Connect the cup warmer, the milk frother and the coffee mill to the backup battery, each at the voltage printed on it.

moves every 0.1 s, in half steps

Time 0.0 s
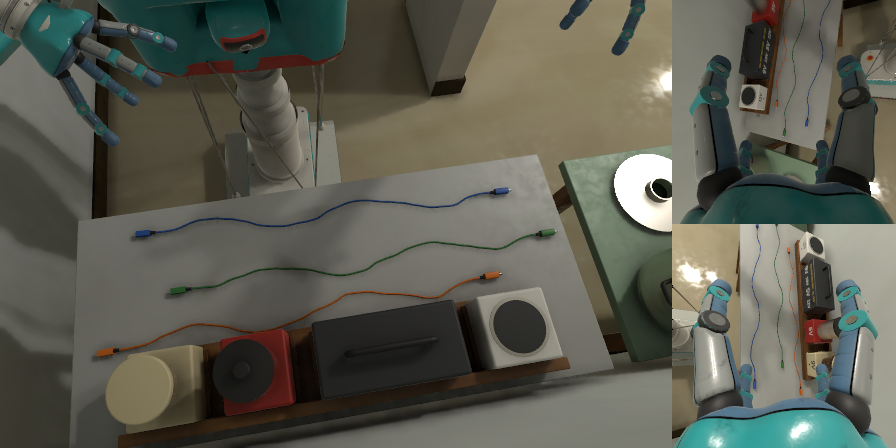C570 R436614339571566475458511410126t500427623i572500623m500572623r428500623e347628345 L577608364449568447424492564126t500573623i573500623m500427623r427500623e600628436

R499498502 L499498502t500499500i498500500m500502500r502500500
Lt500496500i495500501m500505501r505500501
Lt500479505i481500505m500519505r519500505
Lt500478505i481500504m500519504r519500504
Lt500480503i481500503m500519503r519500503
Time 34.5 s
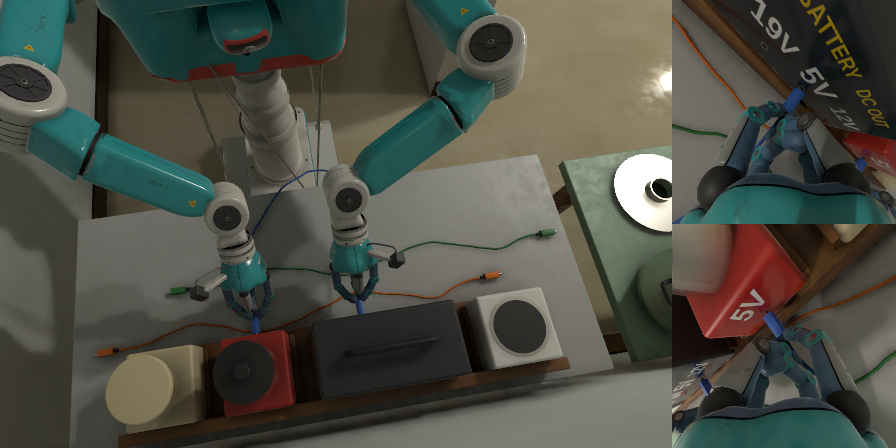C570 R461694280511576436488565575000t500515598i508500623m500485577r493500623e398615334 L506693287510576436513435425000t500485598i507500624m500515576r492500624e556626361

R500492477i493500497r505500497 L504492478i496500497r504500497
R500494477i490500496r507500496 L504492476r506500496
R500494477t500508487i488500495r510500495 L504494476i496500496r508500495
R502494478i487500494r512500494 L505496481i493500495r510500494
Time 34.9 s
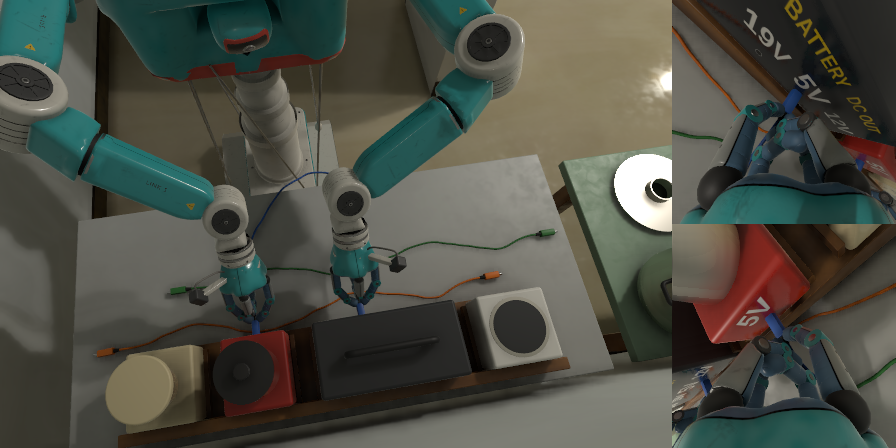C570 R461693278511576436488565575000t500515598i508500623m500485576r492500623e398615334 L506692285510576436513435425000t500485599i509500623m500515576r493500622e556626361

Ri486500493r514500493 Li489500494r512500493
R500494484 L504494487i487500494r513500493
R500494484
hold
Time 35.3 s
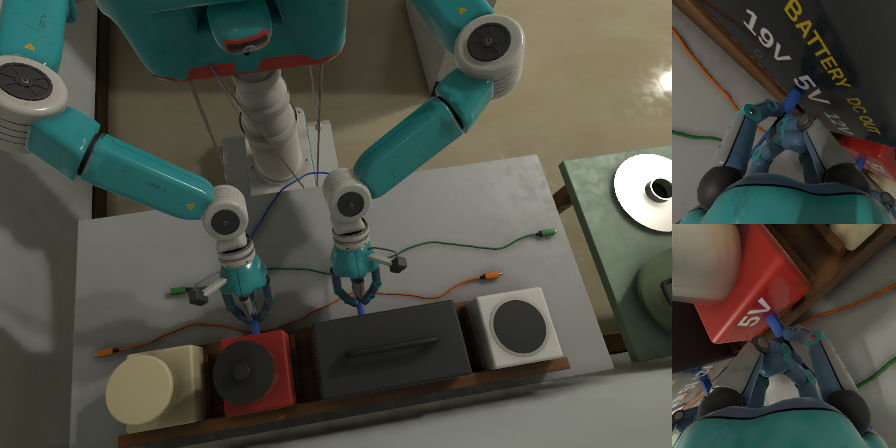C570 R461693278511576436488565575000t500515598i508500624m500485576r493500623e398615334 L506692285510576436513435425000t500485598i509500623m500515576r493500622e556626361

R501496490 L503496490
R500498494 L501498496
R499498498 L500498500
R499498502 L499498504
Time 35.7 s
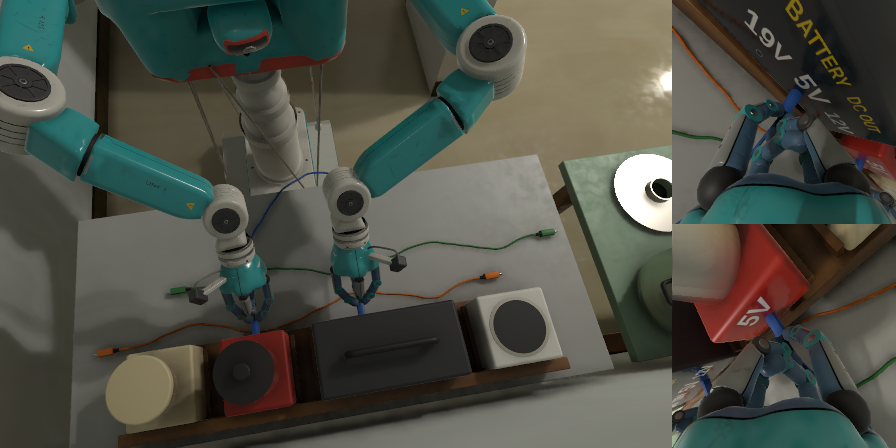C570 R461693278511575435488566575000t500515597i507500624m500485576r492500624e398614334 L506692286510575435513434426000t500485598i509500623m500515576r493500623e556625361

R499498502
hold
Ri496500497r504500498 L499498502
Ri496500496r506500496
Rr508500494
Ri492500495r510500494
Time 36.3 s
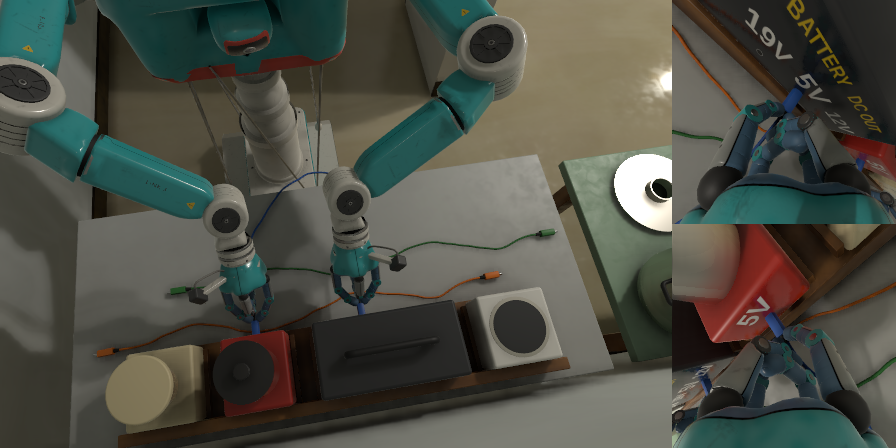C570 R461693278511575435488566574000t500515598i508500623m500485576r492500623e398614334 L506692286510575435513434426000t500485599i508500623m500515576r493500623e556625361

Ri489500494r512500493
Ri486500492r513500492
Lt500492486i508500500r492500500
hold
Ri496500499r503500499 Li508500500
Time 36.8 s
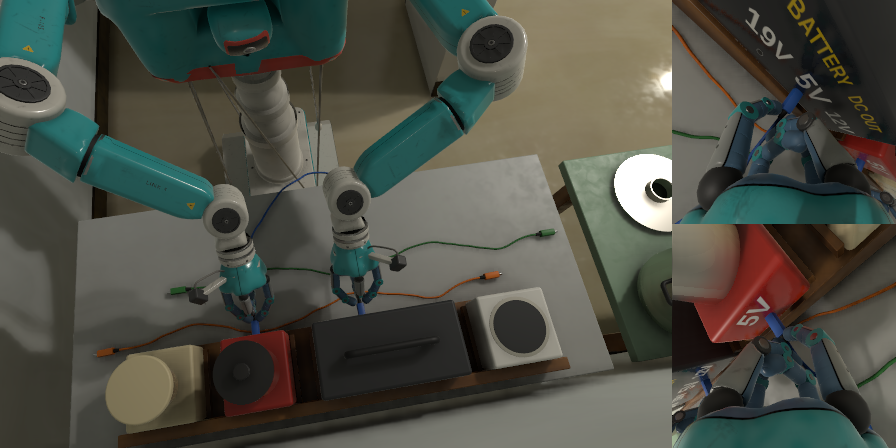C570 R461693278511575435488566574000t500515597i508500623m500485576r493500623e398614334 L506692286510575435513434426000t500485598i514500623m500515576r488500622e556625361

Rt500508487i493500498r505500499 Lt500492487i508500500r492500500
Ri490500497r507500498 Li508500500r491500500
Ri489500496r510500497 Li505500500
Ri487500494r512500494 Lr495500501
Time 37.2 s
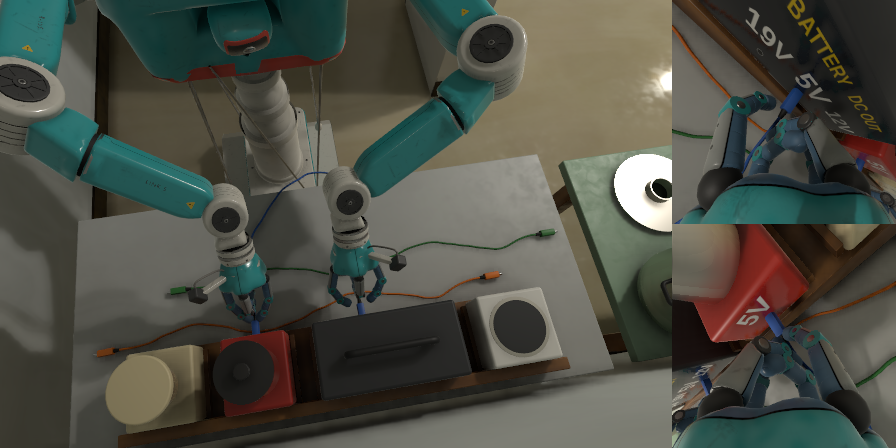C570 R461693279511575435488566574000t500515598i507500624m500485576r492500624e398614334 L506692286510575435513434426000t500485598i521500623m500515576r480500622e556625361

Rt500508487i485500491r514500492
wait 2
Ri508500500r492500500
hold
Ri508500500r492500500
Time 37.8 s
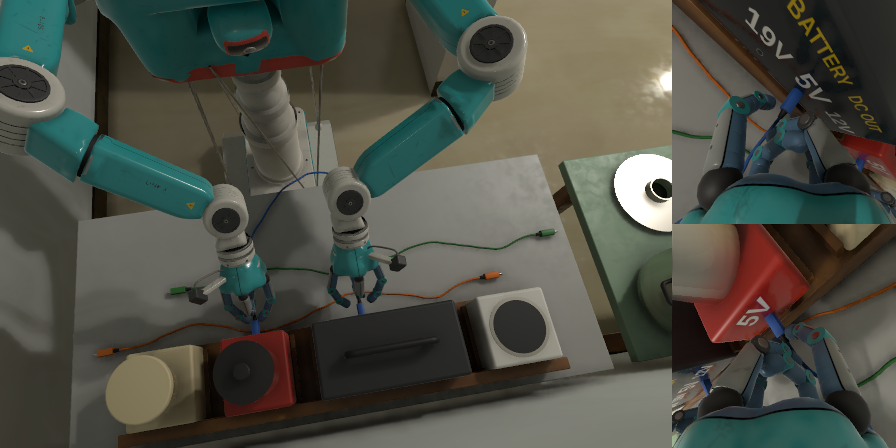C570 R461693278511575435489566574000t500515598i511500624m500485576r489500624e398614334 L506692286510575435513434426000t500485598i521500623m500515576r478500623e556626361

Ri508500500r492500500
Ri509500500r491500500
Rt500508487i506500500r493500500
Ri504500500r496500500
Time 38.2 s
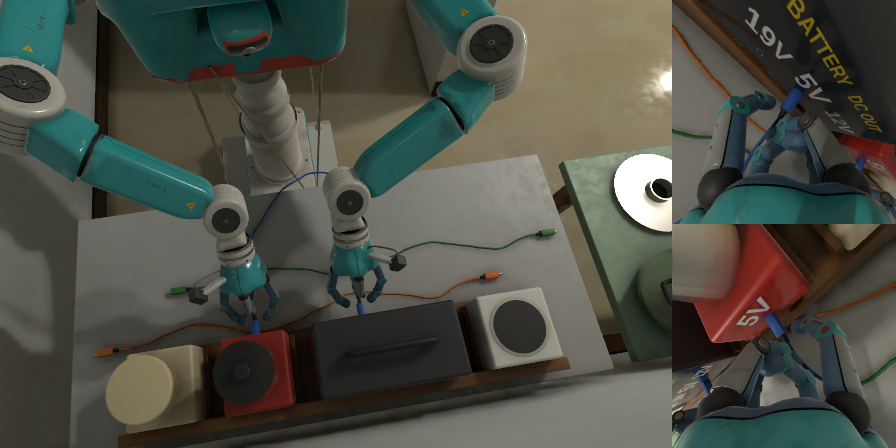C570 R461693278511575435488566574000t500515598i520500624m500485576r479500624e398614334 L506692286510575435513434426000t500485598i521500623m500515576r478500623e556625361

hold
hold
R498484514t500508487 L497478520
R494468528e494464507 L496456538500498500500e513468512
R492450543500504500500e487452509 L510444555500490500500e523456515
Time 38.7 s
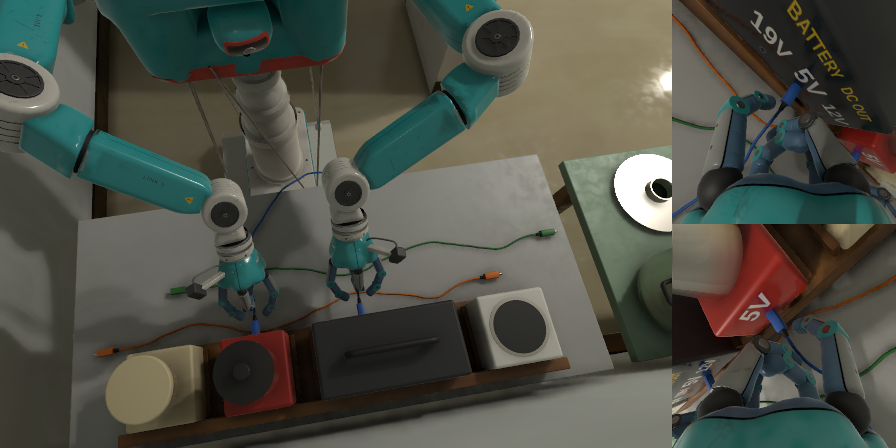C570 R461690281511575435489566574000t500515598i521500624m500485576r478500624e397611335 L506688290510575435513434426000t500485599i521500623m500516575r478500623e558622362

R488444551500508500500e487450511 L528444564500480500500
R483456545500520500500 L551460558500470500500
R477468537500534500500 L570476546500460500500
R476482529502542501500 L579490536502456501500
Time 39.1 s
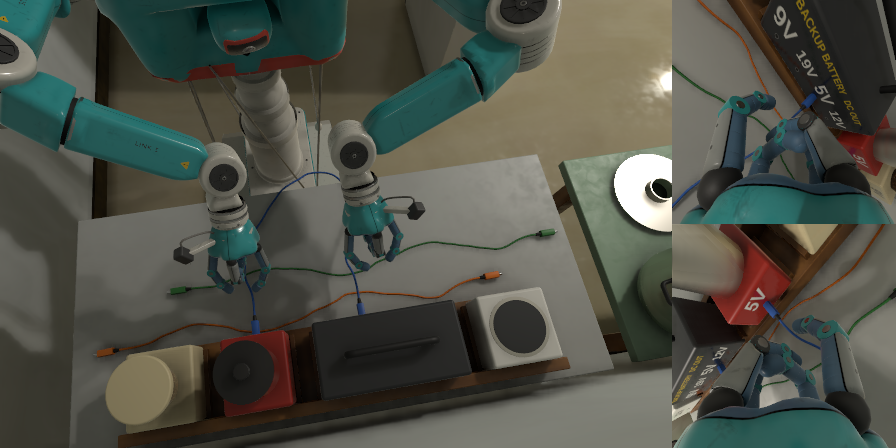C570 R457681291501575434500566575000t500515599i521500624m500484575r478500624e396602337 L517680302524575439529434431000t500485598i521500623m500515576r478500623e565616368

R476492520502544501500 L581498531502458501500
R475498516500546500500 L582502527501456498500e524496519
R475502514500548500500 L582504525501456498500e519498515
R475504510502548501500 L583506523500456500500e522500518
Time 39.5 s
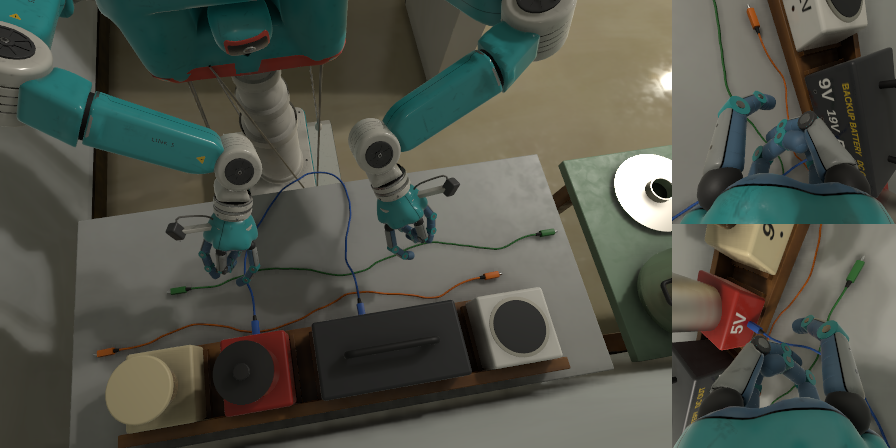C570 R451681294481575437523566572000t500515597i521500624m500485576r478500624e401603338 L533680307541575448547434441000t500485598i521500623m500516575r478500623e571615372

R476510510502546501500 L582512525500456500500
R475514508500548500500 L585514523500456500500
R474516505500548500500 L583516521500458500500
R476520506500546500500 L584518519500458500500
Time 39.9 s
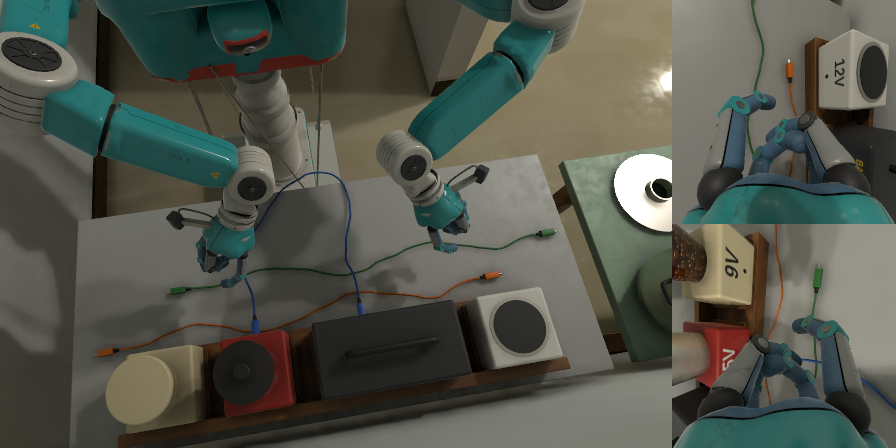C570 R445684296458576450549565557000t500515598i521500624m500485576r478500624e406608337 L554684312556576467566435462000t500485597i521500623m500515576r478500623e575617376

R476522504500544500500e523528500 L582520518501458498500
R477526502502544501500 L583524517501458498500
R475528501502544501500 L584526517500456500500
R475530499500544500500 L583528517500458500500
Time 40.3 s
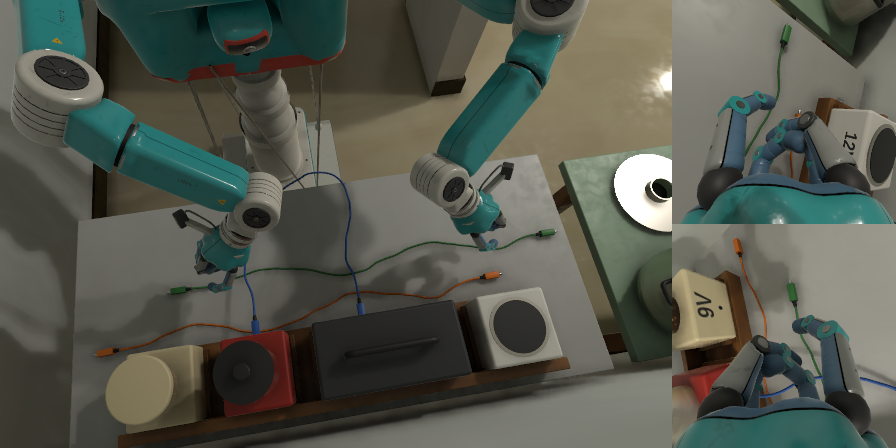C570 R439690296443576468566565538000t500515598i521500624m500485576r478500624e409615337 L573690316564576487574434485000t500485598i521500623m500516575r478500623e578622379

R477528500500544500500 L581526516500460500500
R479524500500538500500 L570524515500464500500e501518498
R483520502500532500500 L561518513500470500500e499512498
R485514500500524500500 L543512508500478500500
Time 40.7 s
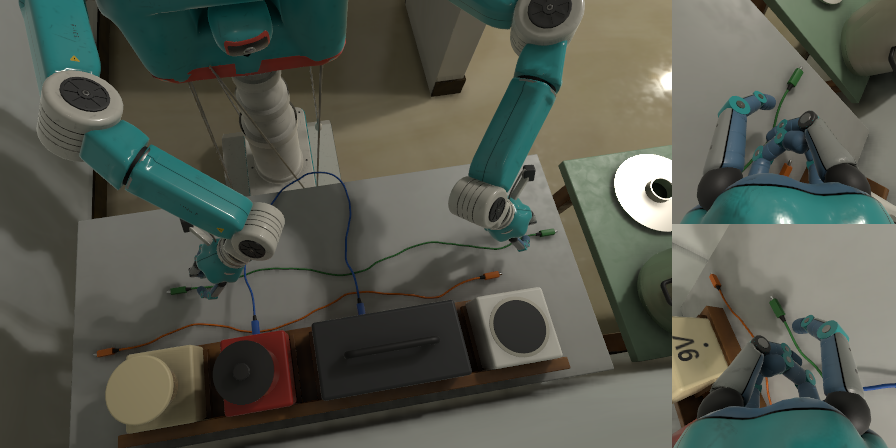C570 R434696296436576486574565517000t500515598i521500624m500485576r478500624e412624337 L589696319565576506575434506000t500485598i521500623m500516575r478500623e579626379

R491508502500514500500 L529508508500486500500
R495504503500506500500 L513502504
R498498501 L504498501498498499500
hold
